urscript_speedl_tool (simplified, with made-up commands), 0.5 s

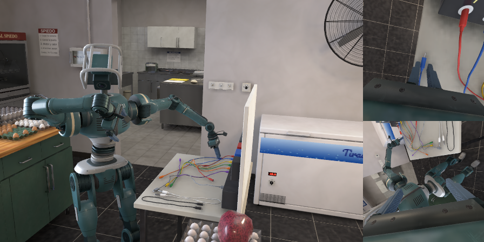R -256 359 1317, 18 62 76, -18 78 -60, 110. L 269 746 2039, 32 94 -11, -30 -1 -95, 18. Base. Camera 771, 1 24 97, 100 -2 0

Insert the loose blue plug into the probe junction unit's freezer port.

right: speedl(in_tool([0.000, 0.000, 0.000, 0.00, 0.00, 0.00]), a=5)
right: rq_move(0)
left: speedl(in_tool([-0.009, 0.000, 0.024, 0.00, 0.00, 0.00]), a=5)
left: rq_move(213)
set_base([0.000, 0.000, 0.000])
